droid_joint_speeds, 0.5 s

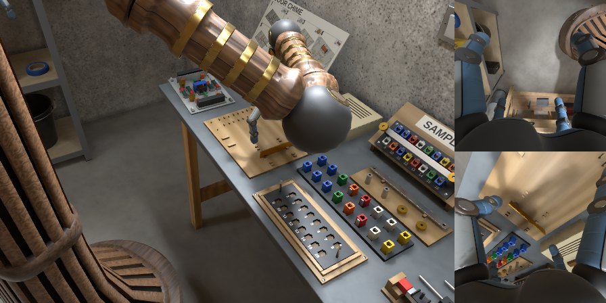R joints 80 61 -109 114 54 -90 67, 519 -395 86, -3 -6 -100, 89 -45 0, 150, tips 0 -85 179, 145 0 158, 0 84 179, -146 0 157. L joints 3 75 94 125 -75 -96 -15, 292 653 278, 0 0 -100, 39 -92 0, 195, tips 0 110 179, 110 0 179, 0 -110 179, -110 0 179. Torso joints 532. Base. Camera -300 -780 788, 61 43 -66, 57 -82 0

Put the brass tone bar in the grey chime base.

[0.05, -0.01, -0.04, -0.03, -0.02, 0.05, -0.07, 0.23, 0.000, 0.000, 0.000, 0.000, 0.000, 0.000, 0.000, 0.000, 0.000, 0.000, 0.000, 0.000, 0.00, 0.00, 0.00, 0.00, 0.00, 0.00, 0.00, 0.00, 0.000, 0.000, 0.000, 0.000, 0.000, 0.000, 0.000, 0.000, 0.000, 0.000, 0.000, 0.000, 0.000, 0.000, 0.000, 0.000]
